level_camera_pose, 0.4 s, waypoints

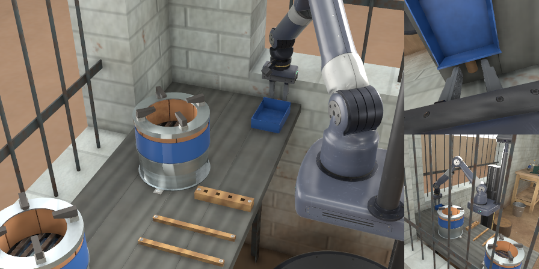R 244 1029 1684, 1 100 0, -93 1 38, 34. Base. Camera 1073, -1 57 82, 100 2 0
R561757671501600500407501538034 B500500500

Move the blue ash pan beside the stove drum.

R561762671501600500407501538034
